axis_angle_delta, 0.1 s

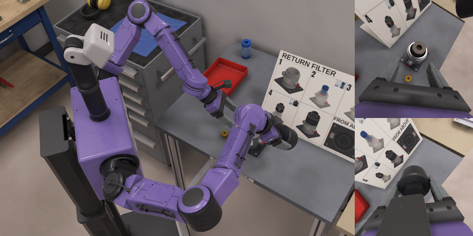R 610 -178 216, 61 7 -79, -8 -99 -15, 76. L 510 19 142, 57 -29 -77, -45 -89 0, 72. Base. Camera 183 -886 1269, 8 65 -75, 96 -26 -11

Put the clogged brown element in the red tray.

right position: 0.0 0.0 0.0; gripper: 6.7
left position: 4.8 -3.5 1.0; rotation: 0.01 0.04 -1.00 0.9
base: 0.0 0.0 0.0
